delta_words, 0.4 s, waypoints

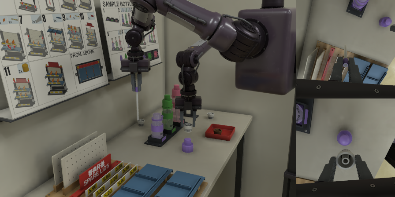R 161 491 1269, 0 100 0, 99 0 -12, 40. L -55 317 1239, 0 100 0, 98 0 -22, 11. Base. Camera 632, -1 28 96, 100 3 0

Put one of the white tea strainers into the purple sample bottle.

R left 95 up 50 away 95 tipaway 0 close 4 L right 0 close 3 B500500500
